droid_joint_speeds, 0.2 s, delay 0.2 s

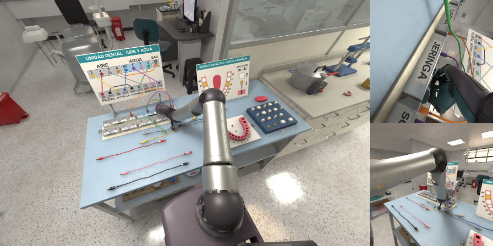R joints 20 76 28 75 -32 -32 -84, 799 17 859, 85 -34 -40, 37 93 -1, 0, tips 13 38 104, 19 58 108, 7 45 63, -10 43 56, -22 42 51. Torso joints 726. Base. Camera 15 128 1607, 60 -21 -77, -33 -94 0

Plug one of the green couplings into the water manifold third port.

[0.01, -0.01, 0.01, 0.01, -0.01, 0.01, 0.02, 1.00, 0.000, 0.000, 0.000, 0.000, 0.000, 0.000, 0.000, 0.000, 0.000, 0.000, 0.000, 0.000, 0.000, 0.000, 0.000, 0.001, 0.000, 0.000, 0.00]
